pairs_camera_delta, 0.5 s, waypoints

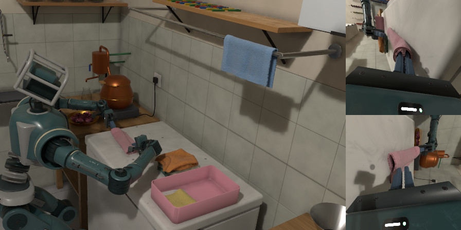R -195 159 1831, -52 3 85, -27 -95 -13, 8. L -328 89 2035, 46 69 -56, -15 68 72, 3. Base. Camera 927, 8 -92 -39

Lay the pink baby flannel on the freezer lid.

R: position x=+0 y=-6 z=-2 rotation rx=-5.3 ry=+1.4 rz=+3.1 grip=+8 | L: position x=+0 y=+0 z=+0 rotation rx=+0.0 ry=+0.1 rz=-0.1 grip=+1 | base forward=+0 left=+0 turn_left=+0.0
